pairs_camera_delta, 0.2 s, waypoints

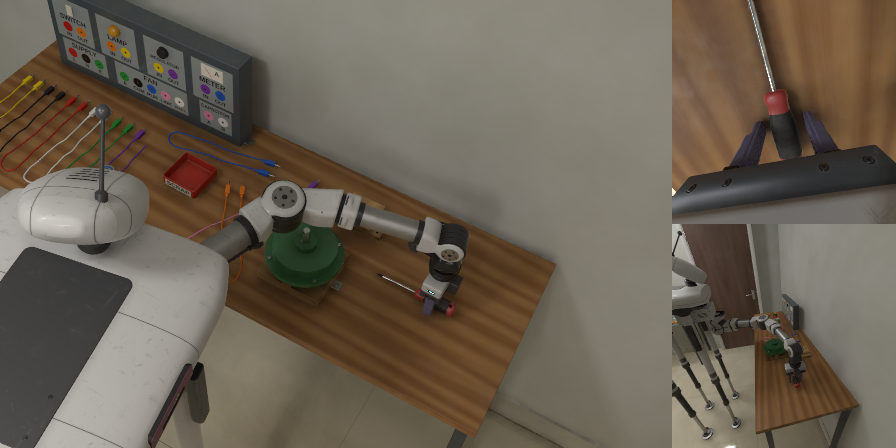R 226 178 1873, -8 62 78, 51 -65 57, 54. Base. Camera 1569, 8 -62 -78

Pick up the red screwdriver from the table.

position x=+0 y=+0 z=+0 grip=-6 | base forward=+0 left=+0 turn_left=+0.0
